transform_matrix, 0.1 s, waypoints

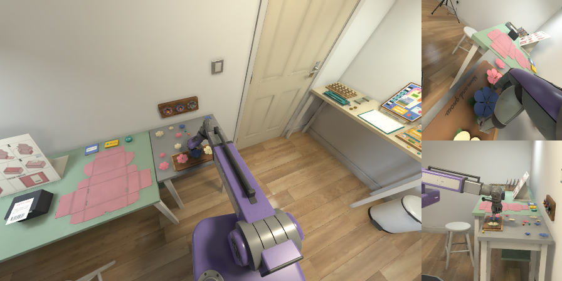R 569 183 46, 0 0 -100, -22 98 0, 37, tips 15 4 122, 15 77 123, 7 36 84, -8 31 76, -18 32 69. Base. Camera 32 160 816, 63 -10 -77, -15 -99 0
matrix: -0.976 -0.216 -0.001 0.569 -0.216 0.976 -0.002 0.183 0.001 -0.002 -1.000 0.046; gripper: 0.037; thumb: 0.015 0.004 0.122; index: 0.015 0.077 0.123; middle: 0.007 0.036 0.084; ring: -0.008 0.031 0.076; little: -0.018 0.032 0.069
base: 0.000 0.000 0.000

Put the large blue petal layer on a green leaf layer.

matrix: -0.974 -0.226 0.000 0.569 -0.226 0.974 -0.001 0.183 0.000 -0.001 -1.000 0.038; gripper: 0.036; thumb: 0.014 0.005 0.122; index: 0.015 0.075 0.123; middle: 0.007 0.035 0.085; ring: -0.009 0.031 0.076; little: -0.017 0.032 0.069
base: 0.000 -0.001 0.000
